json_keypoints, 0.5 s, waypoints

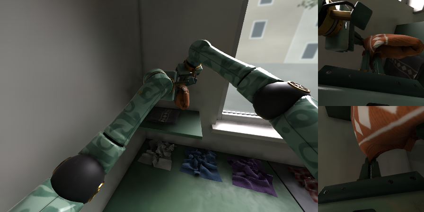R 759 -277 1290, 76 -1 -65, -3 100 -6, 5. L 661 -210 1276, 77 -59 -24, -20 13 -97, 9. Base. Head -12 22. Camera 166 -20 1393, 91 -19 -38, -21 -98 0
{"right": {"points": [667.8, -275.1, 1368.3, 759.2, -289.1, 1290.8, 758.4, -264.4, 1289.3]}, "left": {"points": [569.2, -138.5, 1304.9, 658.5, -207.8, 1262.1, 664.3, -211.7, 1290.6]}, "base": [0.0, 0.0, 0.000], "head": [-0.208, 0.384]}

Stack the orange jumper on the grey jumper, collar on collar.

{"right": {"points": [666.0, -274.6, 1369.4, 757.5, -286.0, 1291.9, 756.8, -266.1, 1290.7]}, "left": {"points": [567.3, -137.8, 1306.1, 657.1, -207.4, 1265.4, 662.0, -210.7, 1289.8]}, "base": [18.5, 0.2, 0.000], "head": [-0.207, 0.387]}
